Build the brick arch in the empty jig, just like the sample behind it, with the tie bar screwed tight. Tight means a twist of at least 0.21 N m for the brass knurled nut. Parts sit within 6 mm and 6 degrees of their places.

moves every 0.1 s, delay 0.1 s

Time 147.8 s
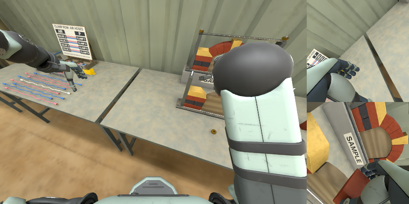C548 R585596367540590483538500593052t513507605i518572605m504572605r489572602e535525287 L420570341499600499499499400074t513504605i518417606m503417606r490417602e399522251 E500548

R472518522499491495500t500526496i499486499e499515514
R483517515499494497500t501530494i499484498m500490498e503513513
R493515507500497499500t501531494i499483498r500495500e506510510
R499508501e504506506
R501501499500499500500e501503503
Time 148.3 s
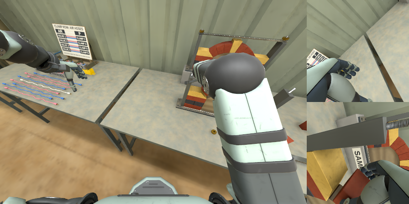C548 R578603373545588486531500595052t513507605i518572605m503572605r489571602e536530291 L420570341499600499499499400074t513504605i518417606m503417606r490417602e399522251 E500548

R501498498t500529495i500484499e501502503
Rt500528495i500485499m500491499
Rt500527496i500486499r501496499
Rt500526496m500492499
hold
R502499498
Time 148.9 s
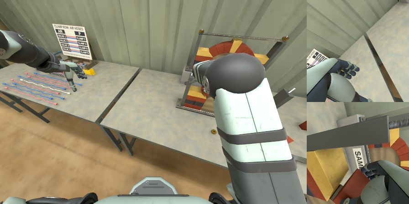C548 R578603373545588486530500595052t513507605i518572605m503572605r490571602e537530291 L420570341499600499499499400074t513504605i518417606m503417606r490417602e399522251 E500548

R503499498
hold
hold
hold
R502505498499501498500
